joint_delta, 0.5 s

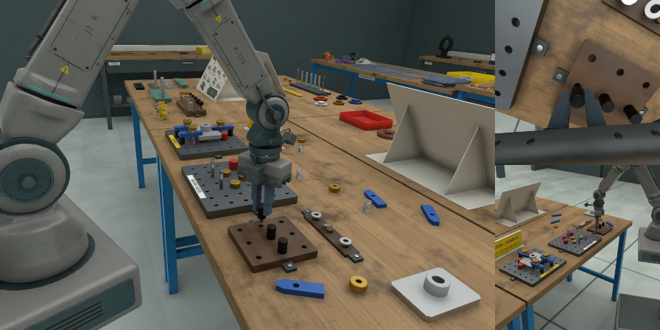R joints 7 27 -10 120 9 33 -32, 476 -114 65, 0 0 -100, 16 -99 0, 19. Torso joints 540. Base. Camera -43 -583 460, 65 65 -39, 72 -70 3

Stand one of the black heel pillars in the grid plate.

R401427498482467589624481 B500500500
